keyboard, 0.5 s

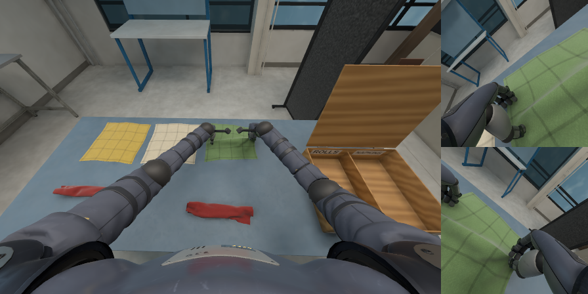R 173 653 535, 0 100 4, 1 -4 100, 0, tips 16 42 123, 21 56 125, 4 56 125, -12 52 121, -28 53 110. L -49 701 566, 0 100 1, -1 1 -100, 51, tips 14 -14 124, 21 -80 125, 4 -80 125, -13 -79 122, -28 -81 110. Base. Head 0 54. Camera 715, 0 81 58, 100 0 0

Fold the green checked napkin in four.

L> x27 thumb 1 -14 -2 index 0 9 0 middle 0 6 0 ring 0 4 0 little 0 4 0
